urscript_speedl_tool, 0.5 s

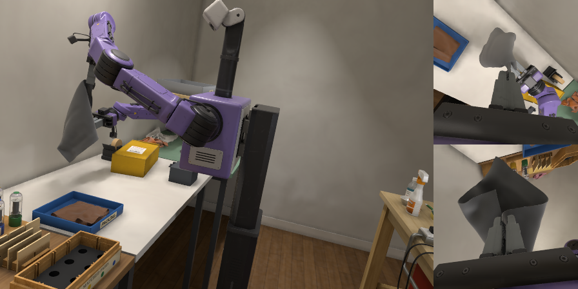R -466 314 1356, -33 24 -91, 94 0 -34, 9. L -459 127 1313, -15 98 12, -25 -15 96, 2. Base. Camera 554, 4 22 98, 99 -17 0

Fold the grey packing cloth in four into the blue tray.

speedl(in_tool([-0.001, -0.001, 0.000, 0.00, 0.00, 0.00]), a=5) # right
rq_move(247) # right
speedl(in_tool([0.000, 0.000, 0.000, 0.00, 0.00, 0.00]), a=5) # left
rq_move(248) # left
set_base([0.000, 0.000, 0.000])
